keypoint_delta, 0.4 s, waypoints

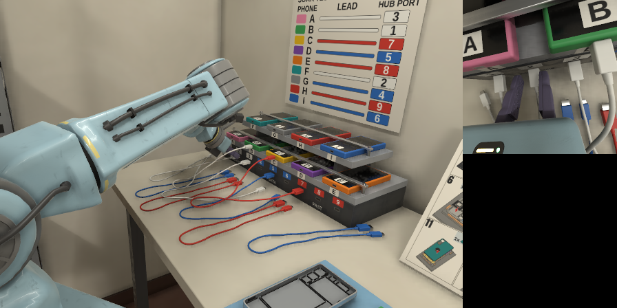R 20 352 968, 62 67 40, 54 0 -84, 25. Base. Camera 1213, 1 34 94, 100 -3 0

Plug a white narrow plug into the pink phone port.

R467450443495499507498500509 B500500500
